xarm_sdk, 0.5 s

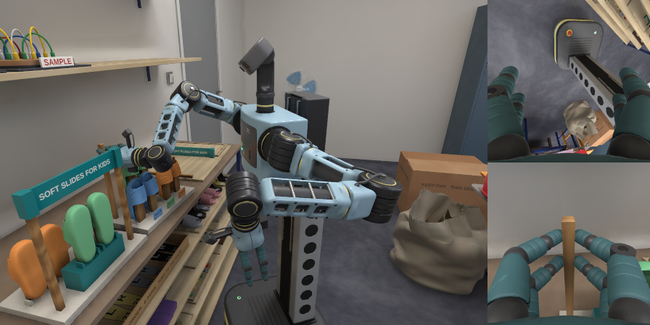R 606 -47 270, 82 -58 -5, -58 -82 -1, 8, tips 19 -12 130, 19 12 130, -19 12 130, -19 -12 130. L 242 414 137, -13 -37 -92, 6 -93 36, 112, tips 19 66 131, 19 -66 131, -19 -66 131, -19 66 131. Base. Camera 399 956 594, -25 -90 -37, -96 27 -2
right.set_servo_cartesian([605.8, -47.2, 269.9, -173.8, -87.0, -41.5])
right.set_gripper_position(64)
right.move_thumb(18.8, -12.3, 130.4)
right.move_index(18.6, 12.3, 130.3)
right.move_middle(-18.6, 12.5, 130.4)
right.move_ring(-18.6, -12.1, 130.5)
left.set_servo_cartesian([242.5, 413.9, 137.3, 158.6, 8.6, 0.6])
left.set_gripper_position(850)
left.move_thumb(18.6, 66.1, 131.0)
left.move_index(18.6, -66.1, 131.0)
left.move_middle(-18.6, -66.1, 131.0)
left.move_ring(-18.6, 66.1, 131.0)
base.move(0.0, 0.0, 0.0)

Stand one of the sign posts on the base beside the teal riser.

right.set_servo_cartesian([606.2, -46.9, 263.3, -173.9, -87.0, -41.4])
right.set_gripper_position(0)
right.move_thumb(18.5, -1.8, 126.0)
right.move_index(19.6, -4.8, 122.3)
right.move_middle(-17.6, -5.5, 122.3)
right.move_ring(-18.6, 6.0, 122.3)
left.set_servo_cartesian([242.1, 414.0, 137.3, 158.6, 8.6, 0.6])
base.move(-0.1, -0.1, 0.0)
